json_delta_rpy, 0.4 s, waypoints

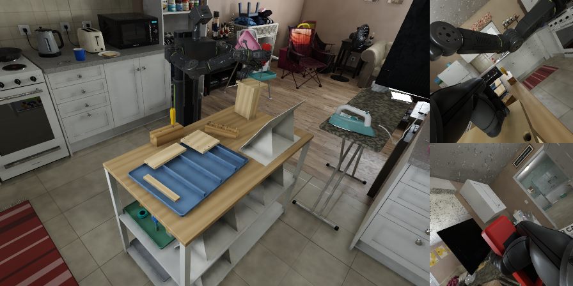R 601 216 1262, -9 100 -3, 98 9 18, 4, tips 19 26 101, 15 48 97, 4 38 94, -11 41 97, -26 53 92. L 475 123 1044, 0 -35 -94, -24 91 -34, 0, tips 18 -37 68, 16 -33 102, 5 -36 62, -8 -34 56, -19 -33 51. Base. Camera 1744 -945 1646, -67 47 -57, 53 84 7

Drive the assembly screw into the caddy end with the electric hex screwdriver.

{"right": {"position": {"x": 2.3, "y": 0.8, "z": -0.6}, "rotation": {"roll": -0.3, "pitch": 0.1, "yaw": 0.0}, "grip": 0.00, "thumb": {"thumb_x": -2.1, "thumb_y": 28.1, "thumb_z": -10.7}, "index": {"index_x": 1.8, "index_y": -14.1, "index_z": -6.4}, "middle": {"middle_x": 3.0, "middle_y": -7.9, "middle_z": -6.4}, "ring": {"ring_x": 2.9, "ring_y": -9.0, "ring_z": -4.8}, "little": {"little_x": 3.7, "little_y": -4.8, "little_z": -0.6}}, "left": {"position": {"x": 0.7, "y": -0.3, "z": -18.3}, "rotation": {"roll": 0.8, "pitch": 0.6, "yaw": -0.2}, "thumb": {"thumb_x": 0.4, "thumb_y": -0.8, "thumb_z": 0.1}, "index": {"index_x": 1.3, "index_y": 4.4, "index_z": -2.8}, "middle": {"middle_x": -0.2, "middle_y": 0.1, "middle_z": -0.4}, "ring": {"ring_x": 0.1, "ring_y": 0.1, "ring_z": 0.6}, "little": {"little_x": 0.1, "little_y": 0.1, "little_z": 0.3}}, "base": {"forward": -0.2, "left": -0.1, "turn_left": 0.0}}
